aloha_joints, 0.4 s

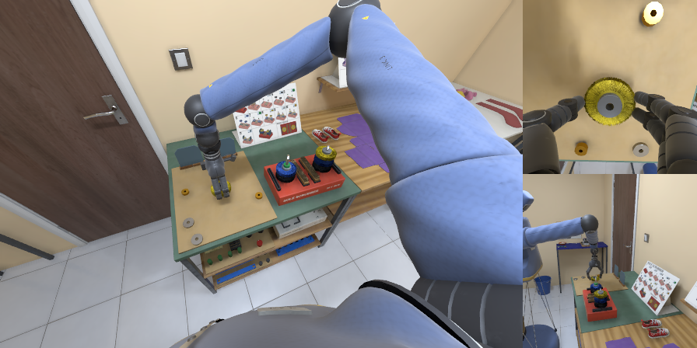R joints 106 13 -117 110 -63 7 -3, 660 53 836, 0 0 -100, -99 -13 -1, 81, tips 0 -54 177, 15 49 178, -15 49 178. Torso joints 637. Head -12 47. Camera 136 -19 1452, 66 -14 -73, -21 -98 0
[1.853, 0.233, -2.036, 1.912, -1.106, 0.120, -0.054, 0.53, 0.000, -0.054, 0.177, 0.015, 0.049, 0.178, -0.015, 0.049, 0.178, 0.637, -0.209, 0.819]

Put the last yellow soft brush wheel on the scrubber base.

[1.957, 0.375, -2.025, 2.008, -1.144, 0.193, -0.106, 0.43, 0.000, -0.038, 0.175, 0.015, 0.037, 0.177, -0.015, 0.037, 0.177, 0.637, -0.209, 0.819]
